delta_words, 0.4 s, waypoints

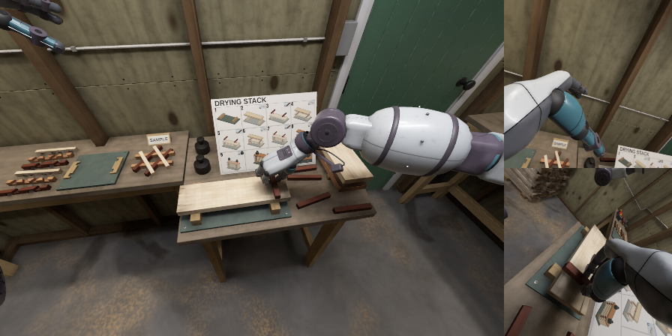R 73 494 418, -5 96 27, -98 1 -21, 13, tips 22 40 153, 30 74 154, 6 73 154. L -419 83 488, 68 52 52, 45 26 -85, 119, tips 21 14 152, 30 -130 154, 6 -130 154. Base. Camera 1464, 0 73 69, 100 0 0

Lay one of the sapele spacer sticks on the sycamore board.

R left 4 down 15 near 3 tipnear 1 ccw 1 close 13t502511497i500493498m500496499 L right 0 tipaway 0i500500500m500500500 B500500500
